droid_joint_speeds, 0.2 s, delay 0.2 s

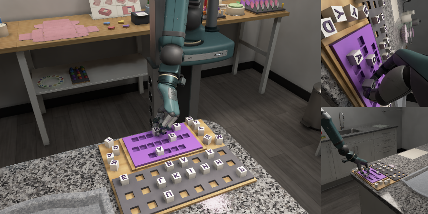R joints 31 28 128 -22 -47, 490 -281 40, 1 -53 -85, 100 8 -3, 6, tips 15 33 124, 16 63 125, 7 44 69. Torso joints 682. Base. Camera 1143 -484 561, -80 26 -54, 31 95 0

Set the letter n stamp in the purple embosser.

[0.00, 0.00, -0.01, 0.00, 0.00, 0.89, 0.000, -0.025, 0.000, 0.000, 0.021, 0.000, 0.000, 0.000, 0.000, 0.000, 0.000, 0.000, 0.00]
